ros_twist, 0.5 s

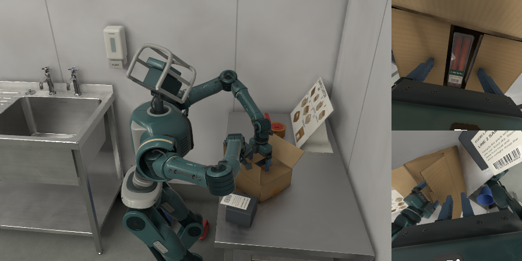R 374 -48 196, 18 44 -88, -74 -53 -42, 20. L 472 108 98, -2 1 -100, 60 -80 -2, 104. Base. Camera 241 -1377 1174, -4 86 -52, 100 3 -2

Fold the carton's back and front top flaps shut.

right_twist: {linear: {x: 0.054, y: 0.039, z: -0.009}, angular: {x: 0.00, y: 0.00, z: 0.00}}
right_gripper: {position: 0.020}
left_twist: {linear: {x: 0.000, y: 0.000, z: 0.000}, angular: {x: 0.00, y: 0.00, z: 0.00}}
left_gripper: {position: 0.104}
cmd_vel: {linear: {x: 0.000, y: 0.000}, angular: {z: 0.000}}
